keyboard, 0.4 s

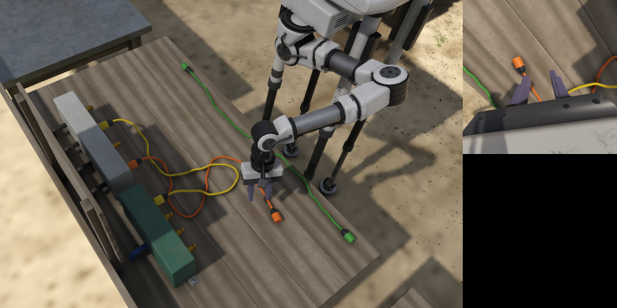R 148 1038 584, 3 97 -25, -99 -1 -17, 40. Base. Camera 1133, 5 82 58, 100 -6 0

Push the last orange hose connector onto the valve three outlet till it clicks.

> d49 f21 s6 q12
